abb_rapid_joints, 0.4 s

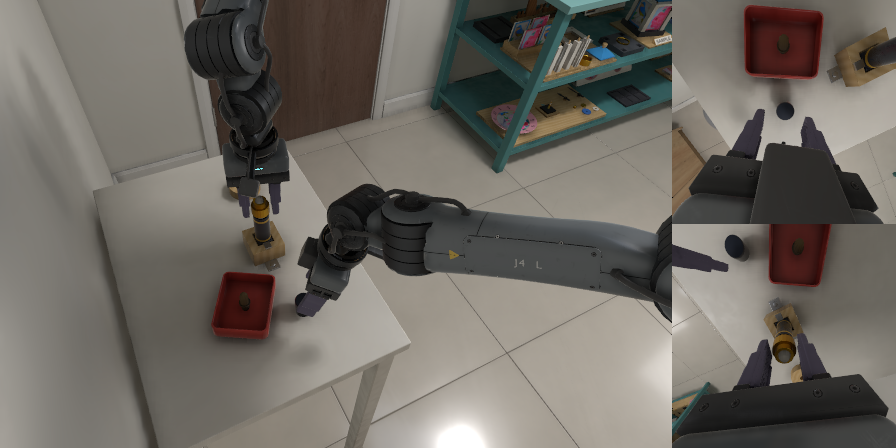R joints 61 1 -108 68 -61 -20 -119, 393 22 123, 0 0 -100, 100 9 0, 38. L joints -13 26 -34 98 -10 -56 33, 318 161 65, 28 -8 -96, -29 -96 -1, 54. Torso joints 674. Base. Camera 365 566 726, -12 -63 -77, -99 12 6
T_ROB_R: MoveAbsJ [60.7,1.3,-108.2,67.6,-61.1,-20.1,-119.4], vmax, fine, tool0;
T_ROB_R: g_MoveTo 37.8;
T_ROB_L: MoveAbsJ [-13.5,25.6,-33.9,97.8,-9.8,-55.8,33.4], vmax, fine, tool0;
T_ROB_L: g_MoveTo 53.9;
Set_torso [674.2];
Set_base [0.0,0.0,0.0];

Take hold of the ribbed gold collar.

T_ROB_R: MoveAbsJ [60.7,1.4,-108.2,67.6,-61.1,-20.2,-119.2], vmax, fine, tool0;
T_ROB_R: g_MoveTo 0.0;
Set_base [-0.1,0.0,0.0];
